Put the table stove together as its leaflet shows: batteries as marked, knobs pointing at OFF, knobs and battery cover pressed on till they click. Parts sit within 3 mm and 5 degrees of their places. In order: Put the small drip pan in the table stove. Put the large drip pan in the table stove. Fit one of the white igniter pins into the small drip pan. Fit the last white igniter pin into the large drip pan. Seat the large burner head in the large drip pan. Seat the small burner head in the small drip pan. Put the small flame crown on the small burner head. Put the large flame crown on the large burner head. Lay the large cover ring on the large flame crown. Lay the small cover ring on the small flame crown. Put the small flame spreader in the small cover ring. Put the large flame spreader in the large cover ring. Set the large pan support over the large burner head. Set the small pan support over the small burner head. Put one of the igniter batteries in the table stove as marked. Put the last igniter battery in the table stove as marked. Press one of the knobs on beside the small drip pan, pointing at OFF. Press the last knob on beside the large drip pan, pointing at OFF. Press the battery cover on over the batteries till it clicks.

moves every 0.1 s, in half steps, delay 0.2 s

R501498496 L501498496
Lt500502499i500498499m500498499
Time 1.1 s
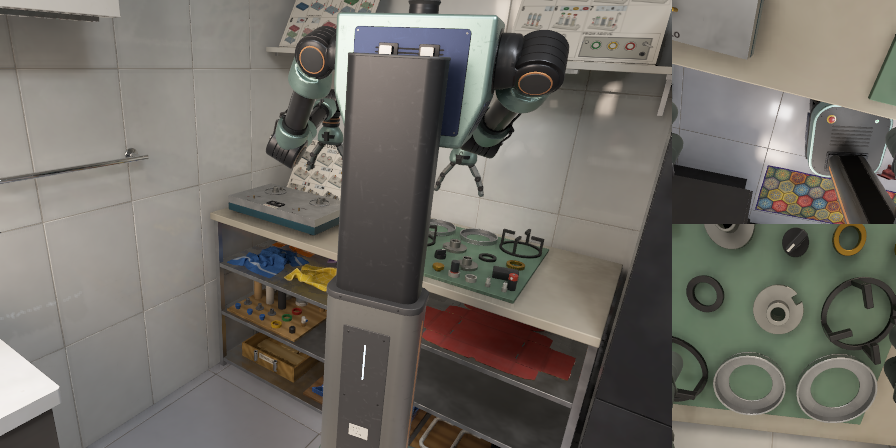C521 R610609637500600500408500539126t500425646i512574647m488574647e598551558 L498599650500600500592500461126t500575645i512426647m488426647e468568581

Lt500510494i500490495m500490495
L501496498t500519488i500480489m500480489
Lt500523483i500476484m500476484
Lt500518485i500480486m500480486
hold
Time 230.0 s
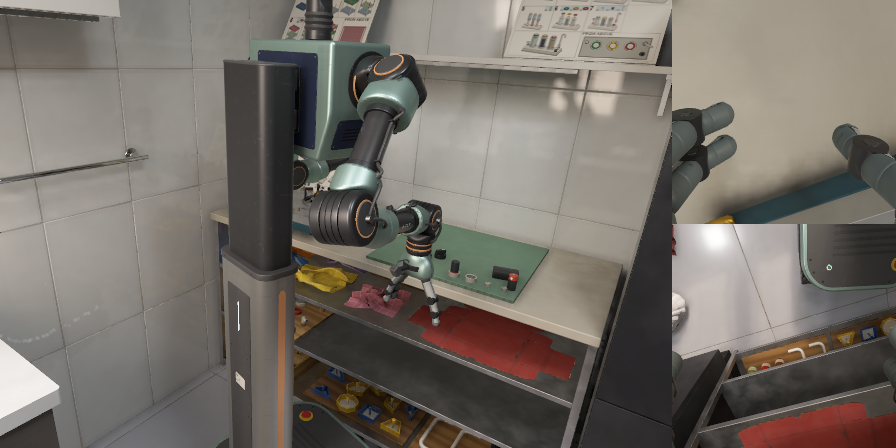C521 R553647501500600500435500576126t500425646i512574647m488574647e506570440 L525645663499600500411499455062t500540646i512461647m488461647e466593610

hold
L497498500
L499500502
hold
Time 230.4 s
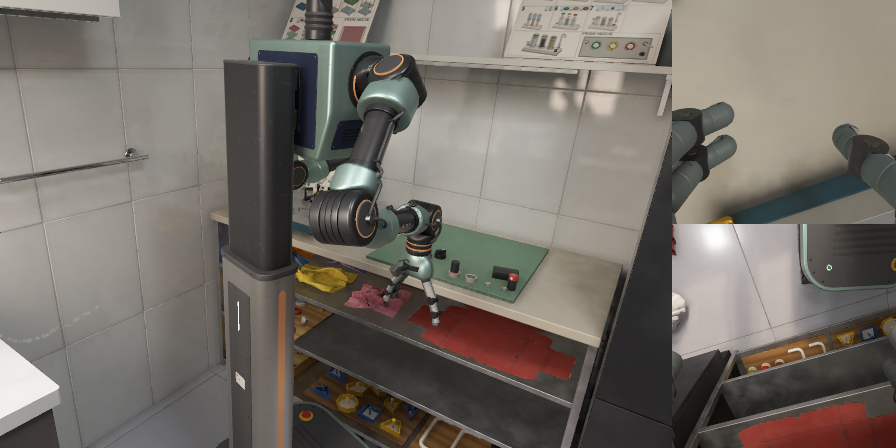C521 R553647501500600500435500576126t500425646i512574647m488574647e506570440 L525645663499600500411499455062t500540646i512461647m488461647e466593610

hold
hold
L498498499501498498500 B500497498
B500488490
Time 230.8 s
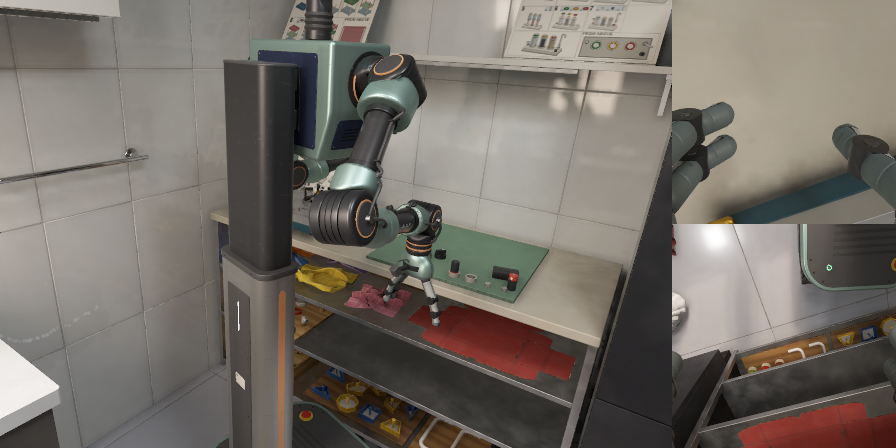C521 R553647501500600500435500576126t500425646i512574647m488574647e506570440 L525645663499600500411499455062t500540646i512461647m488461647e466593610

L497498498500500500500 B500475480
B500461469
B500450461
L507494490 B500441453
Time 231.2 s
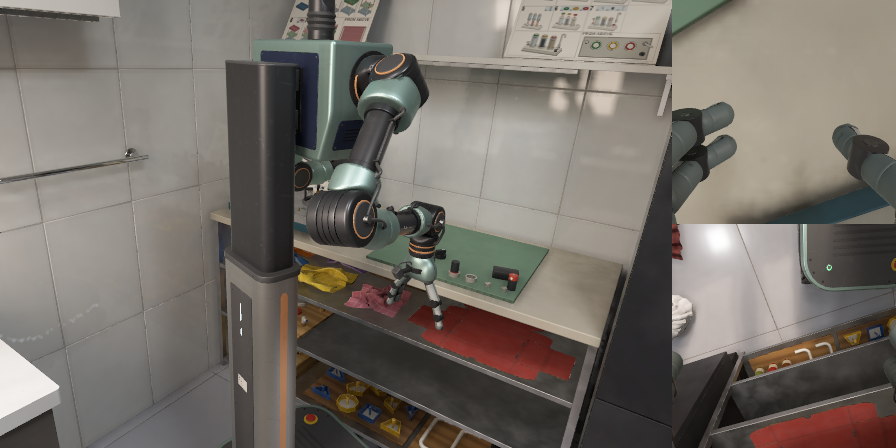C521 R555647495501600500438501579126t500425646i512574647m488574647e506570435 L533646657500600500409500458062t500540646i512461647m488461647e471593607

B499436449
B499432447
B499435448
L494498501 B499438451
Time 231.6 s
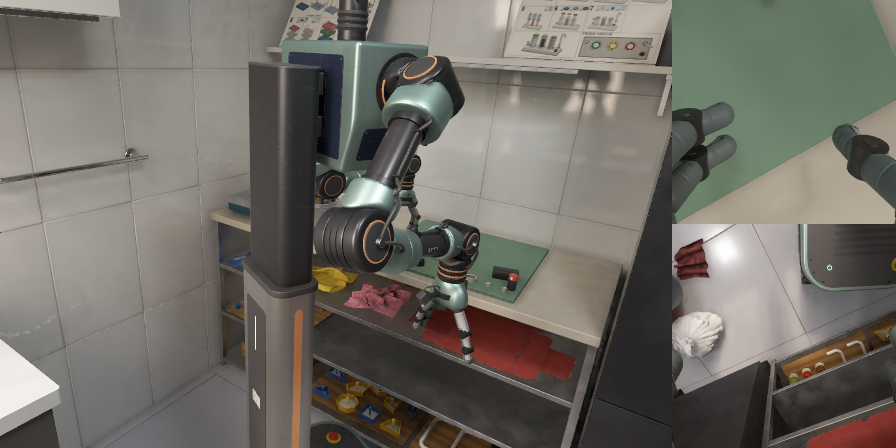C521 R566647464500600500449500586126t500425646i512574647m488574647e509570415 L567645628499600500405500470062t500540646i512461647m488461647e496593589

B499444455
B499453463
B500467473
B500479483
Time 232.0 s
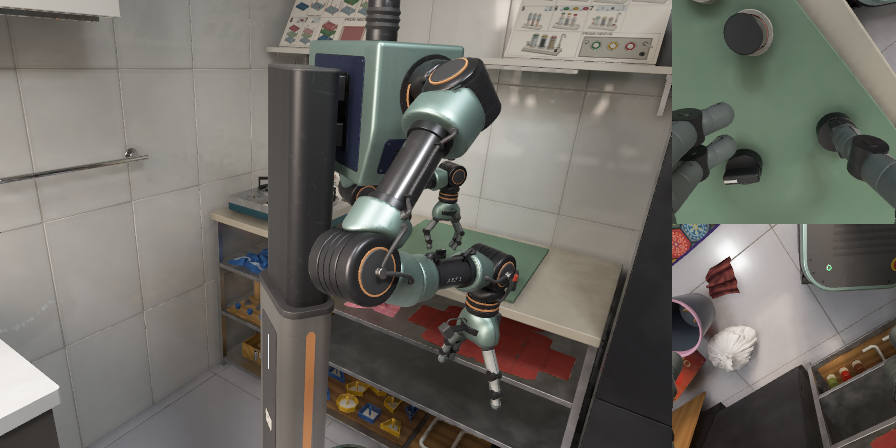C521 R571647436500600500460500592126t500425646i512574647m488574647e508570391 L591645599499600500402500482062t500540646i512461647m488461647e520593566

hold
hold
hold
hold
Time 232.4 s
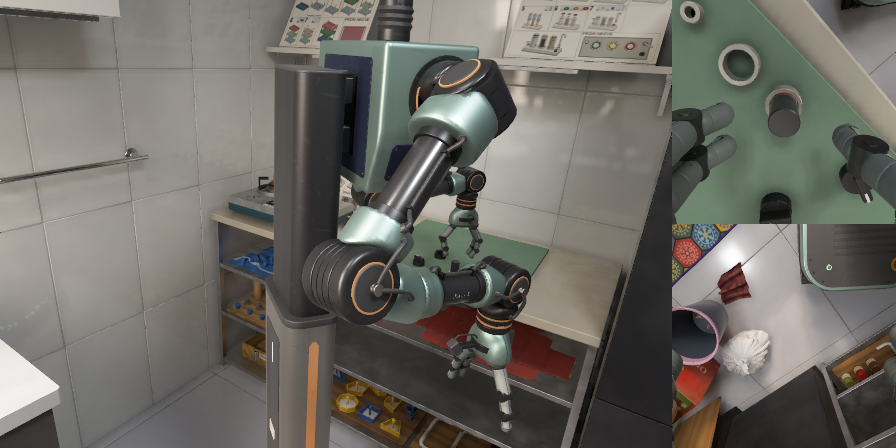C521 R572647424500600500465500594126t500425646i512574647m488574647e506570383 L601645586499600501401500488062t500540646i512461647m488461647e528593557

hold
hold
hold
hold
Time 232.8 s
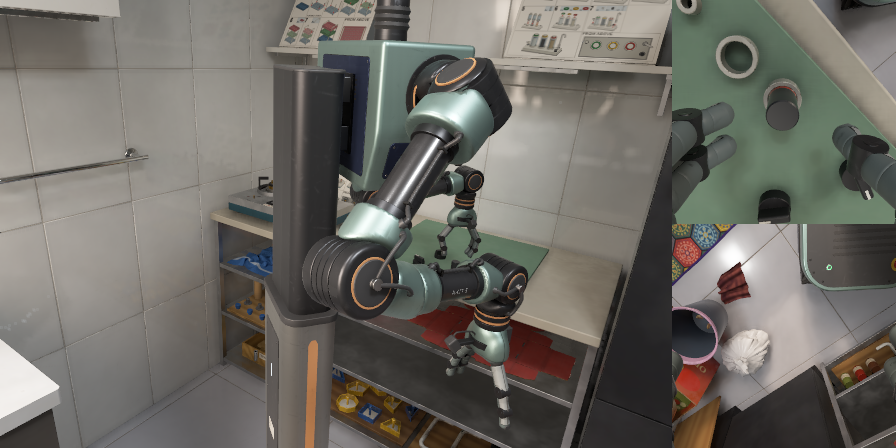C521 R572647425500600500465500594126t500425646i512574647m488574647e507570383 L601645587500600500401500487062t500540646i512461647m488461647e528593557

hold
L498500503t500495500i500505500m500504500
L498502503t500492499i500506499m500506499
L499502502498500499500t500497500i500503500m500503500
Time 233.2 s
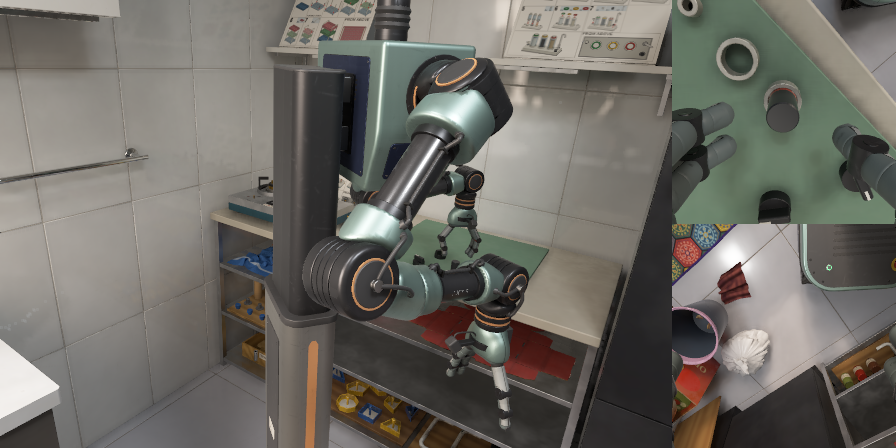C521 R572647425500600500465500594126t500425646i512574647m488574647e507570383 L601645586500600500401500487062t500540646i512461647m488461647e528593557

Lt500492499i500506499m500506499
Lt500501500i500501500m500500501
hold
L498502499t500497501i500503501m500503501
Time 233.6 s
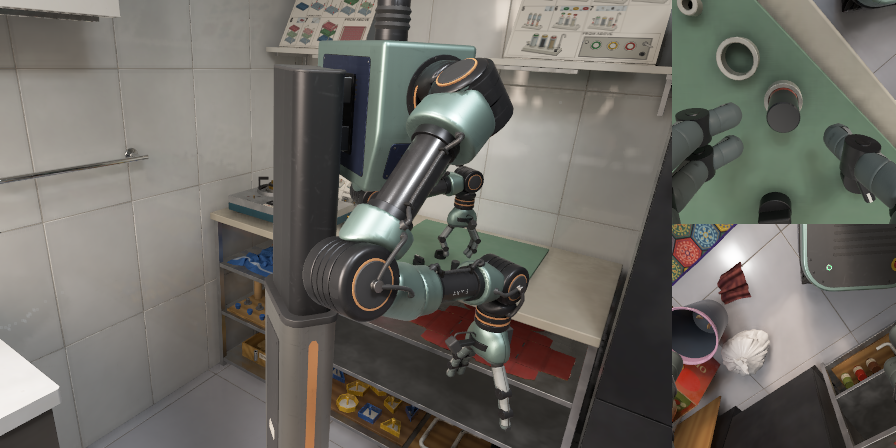C521 R572647425500600500465500594126t500425646i512574647m488574647e507570383 L601646587500600500401500487049t500533645i512467646m488467646e528593558

L498520499t500489501i500511501m500512500
L497540498503502500500i500512500m500513499
L496540499t500487500i500513500m500513500
L498528499t500487500i500513500m500513500
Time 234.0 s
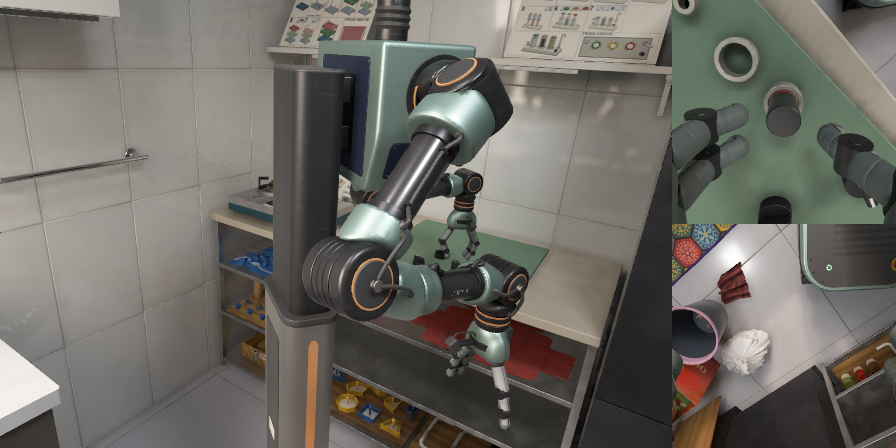C521 R572647425500600500465500594126t500425646i512574647m488574647e507570383 L601648587500600500401500487038t500528646i512472647m488472647e528593557

L500512500t500497499i500502500m500501500
Lt500494498i500504499m500504499
Lt500491496i500507497m500506497
Lt500489496i500509497m500508497
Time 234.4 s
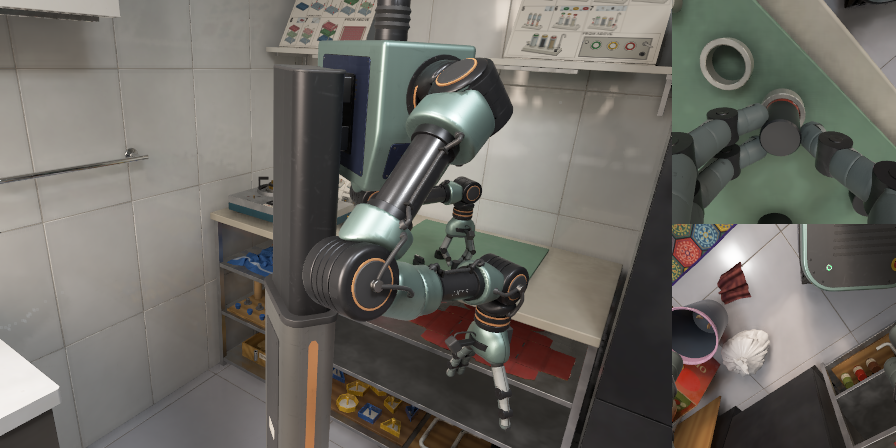C521 R572647425500600500465500594126t500425646i512574647m488574647e507570383 L601654587500600501401500488019t500518646i512482648m488482647e527593556

L498498499i500509497m500508497
Lt500490496i500510497
hold
Li500509497
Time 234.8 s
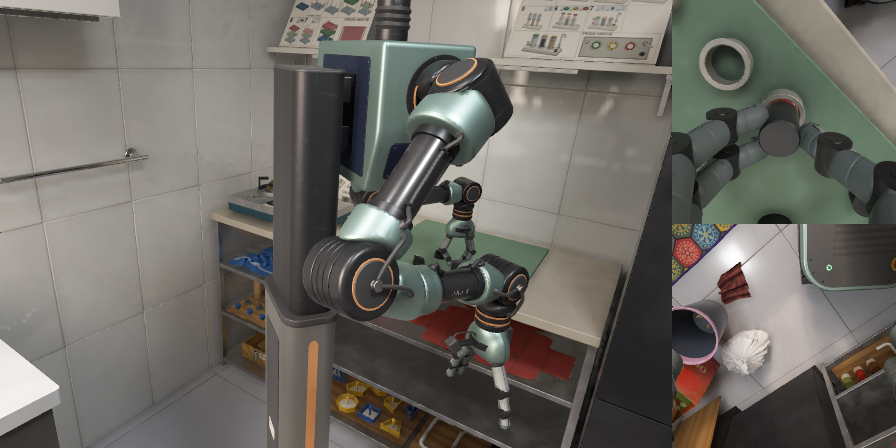C521 R572647425500600500465500594126t500425646i512574647m488574647e507570383 L601654587500600501401500488017t500517645i512482647m488483646e527593556

hold
hold
L498484499
L498468499
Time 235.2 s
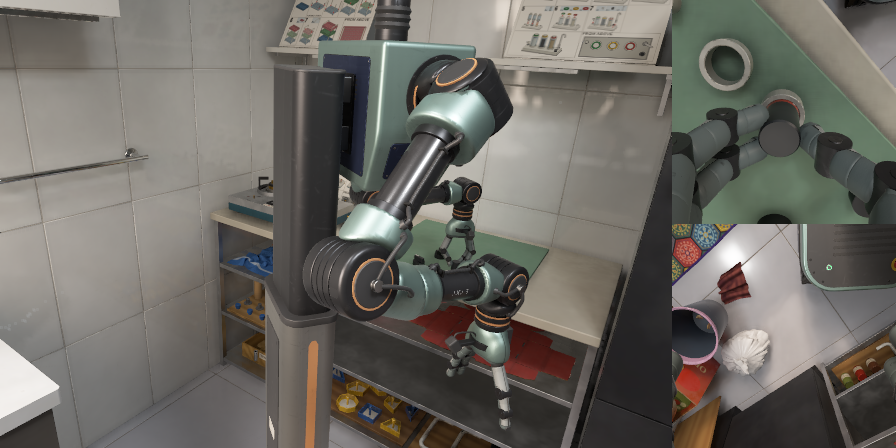C521 R572647425500600500465500594126t500425646i512574647m488574647e507570383 L601654587500600501401500488017t500517645i512482647m488483646e527593556

L497444500
L497428500
L500418500
L500418500
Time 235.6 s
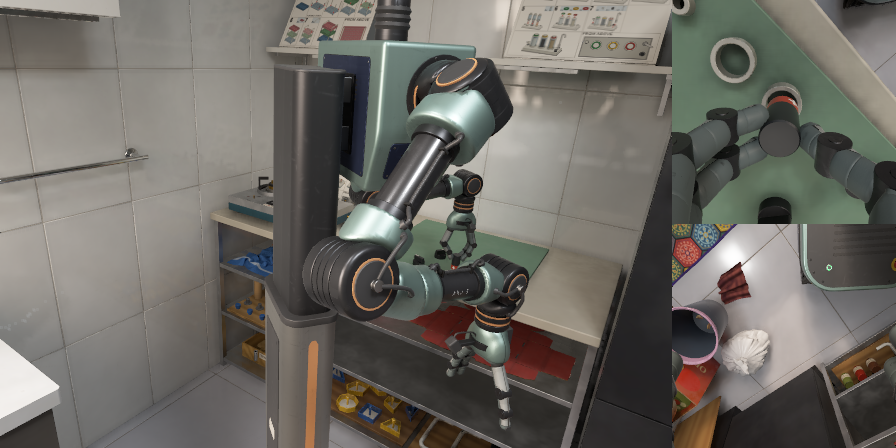C521 R572647425500600500465500594126t500425646i512574647m488574647e507570383 L601646587500600501401501488017t500517645i512482647m488483646e527593557

L498434499
L497456500
L498476499
hold
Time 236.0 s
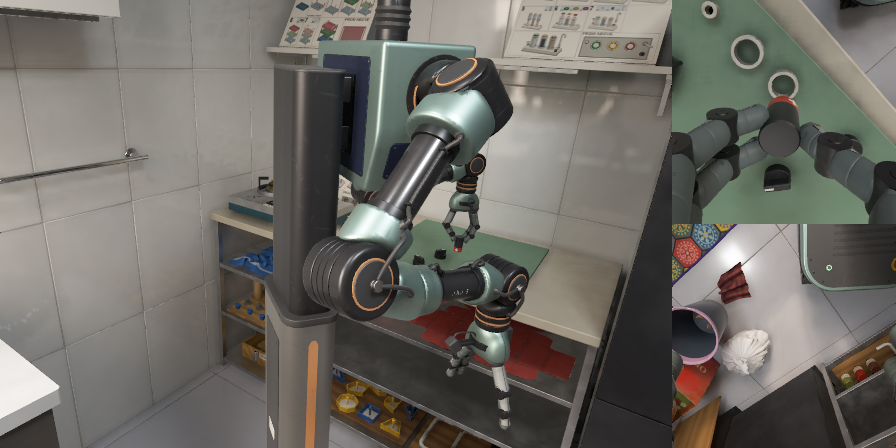C521 R572647425500600500465500594126t500425646i512574647m488574647e507570383 L601632586501600501401501488017t500517645i512482647m488483646e528592559

L498498499
hold
hold
B499505504
